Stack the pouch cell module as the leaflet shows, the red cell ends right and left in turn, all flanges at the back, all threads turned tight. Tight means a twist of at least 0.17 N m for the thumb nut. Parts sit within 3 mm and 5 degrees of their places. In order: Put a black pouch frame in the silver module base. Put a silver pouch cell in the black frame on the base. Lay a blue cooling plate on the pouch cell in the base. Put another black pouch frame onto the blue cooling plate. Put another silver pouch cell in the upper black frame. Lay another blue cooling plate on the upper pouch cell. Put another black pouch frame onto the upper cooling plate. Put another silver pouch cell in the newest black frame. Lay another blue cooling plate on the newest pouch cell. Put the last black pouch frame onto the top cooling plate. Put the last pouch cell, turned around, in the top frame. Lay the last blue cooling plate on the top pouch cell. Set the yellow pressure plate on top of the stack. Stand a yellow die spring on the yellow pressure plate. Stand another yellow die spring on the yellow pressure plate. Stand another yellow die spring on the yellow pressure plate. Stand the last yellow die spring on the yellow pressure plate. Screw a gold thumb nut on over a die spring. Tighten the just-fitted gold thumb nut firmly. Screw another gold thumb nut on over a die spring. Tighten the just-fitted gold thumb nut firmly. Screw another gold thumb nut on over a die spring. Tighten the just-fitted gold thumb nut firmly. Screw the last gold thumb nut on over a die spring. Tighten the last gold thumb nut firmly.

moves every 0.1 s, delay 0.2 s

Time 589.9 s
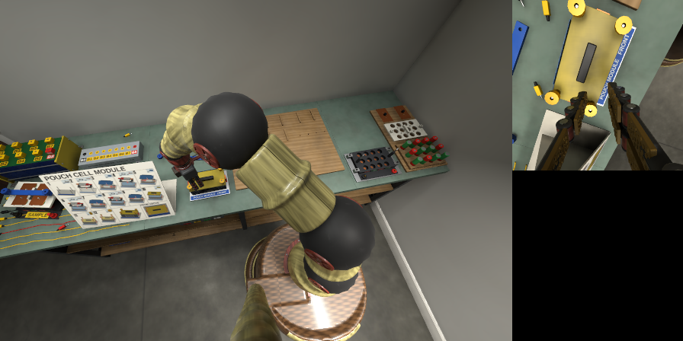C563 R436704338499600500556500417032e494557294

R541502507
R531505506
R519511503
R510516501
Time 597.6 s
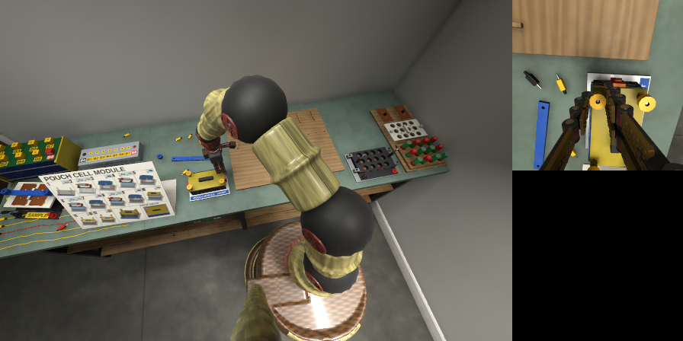C563 R454713360500600500522500402021e498564308

R501498499500496500500
hold
hold
hold
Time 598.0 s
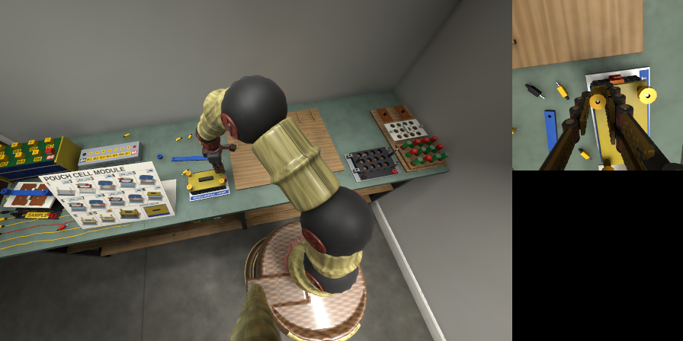C563 R455713360500600500517500401021e498564307

hold
R501498499500499500512
hold
hold
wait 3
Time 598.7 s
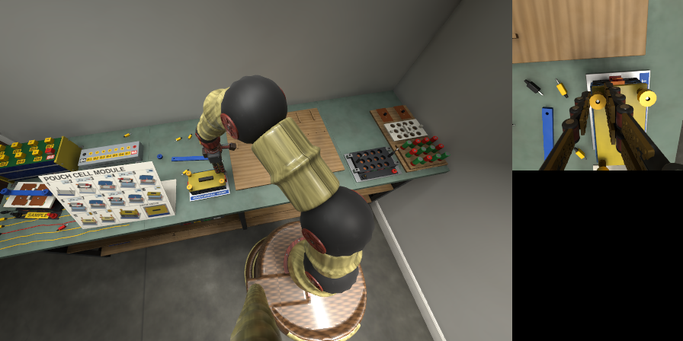C563 R455713360500600500518500402023e498564307

hold
hold
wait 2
R501492499
R501484499
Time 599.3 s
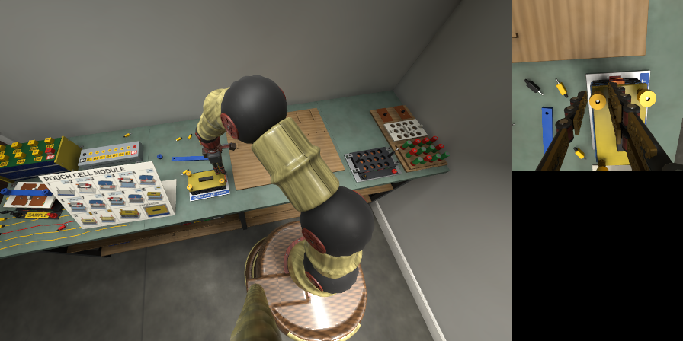C563 R455713360500600500519500402033e498564308

R501473499
R501466498500500500540
R496458495500500500540
R490456491500500500540
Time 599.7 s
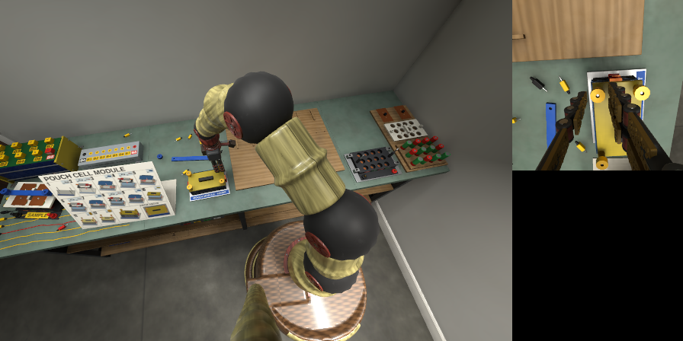C563 R455704360500600500519500402033e501558304

R480460485500500500540
R473469479500500500540
R471478478500500500536
R475485479
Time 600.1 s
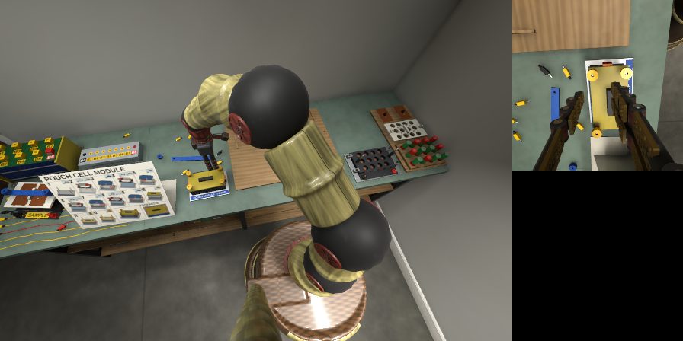C563 R447688355500600501519501402052e502551296

R482490484499500501500
R489493490
R496496495
hold
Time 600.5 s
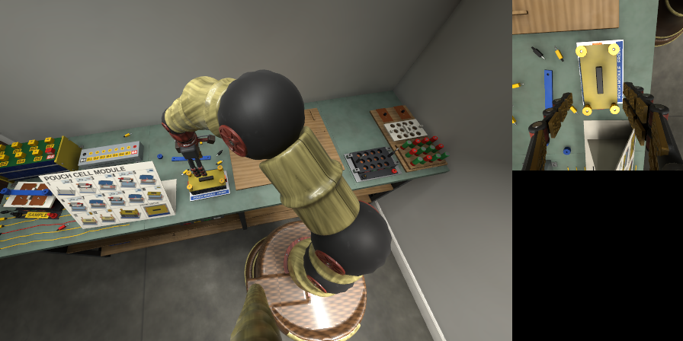C563 R438684348500600501519501402079e500550292

hold
hold
hold
hold
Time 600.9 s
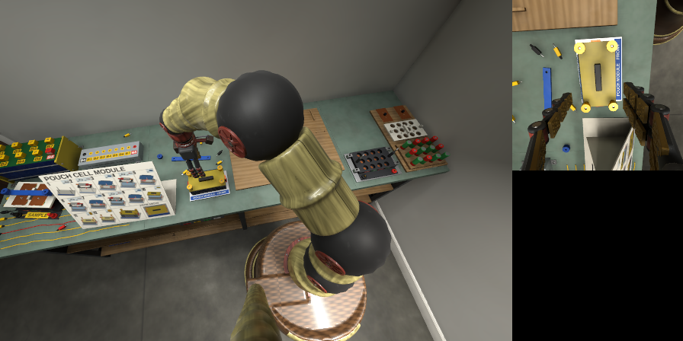C563 R438684348499600500519500402079e500550292

hold
hold
hold
hold
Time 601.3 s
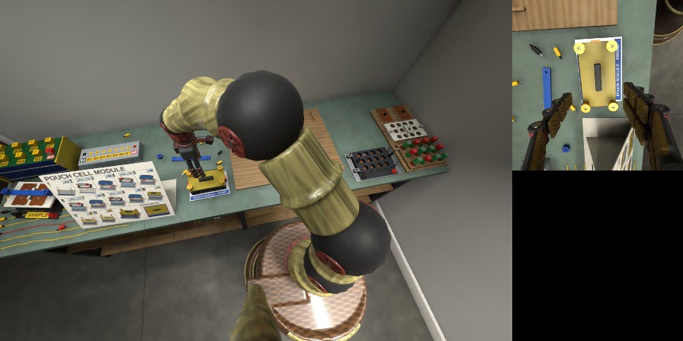C563 R438684348499600500519500402079e500550292

done
